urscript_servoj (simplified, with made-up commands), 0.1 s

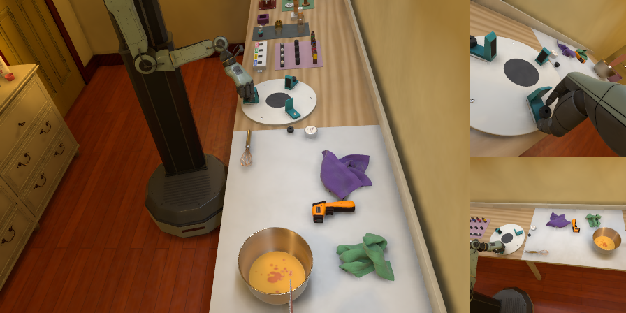R joints -93 -4 100 -33 -80 66, 161 430 36, 0 0 -100, 88 47 0, 22, tips 19 28 149, 20 85 150, 8 53 89, -14 48 79. Torso joints 834. Base. Camera 1621 335 1074, -72 -1 -70, 12 98 -14
servoj([-1.6207, -0.0628, 1.7413, -0.5823, -1.3992, 1.1478])
rq_move(206)
set_thumb([0.019, 0.028, 0.149])
set_index([0.020, 0.085, 0.150])
set_middle([0.008, 0.053, 0.089])
set_ring([-0.014, 0.048, 0.079])
set_torso([0.834])
set_base([0.000, 0.000, 0.0000])

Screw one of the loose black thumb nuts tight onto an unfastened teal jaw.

rq_move(221)
set_thumb([0.019, 0.033, 0.149])
set_index([0.020, 0.081, 0.150])
set_ring([-0.014, 0.048, 0.080])
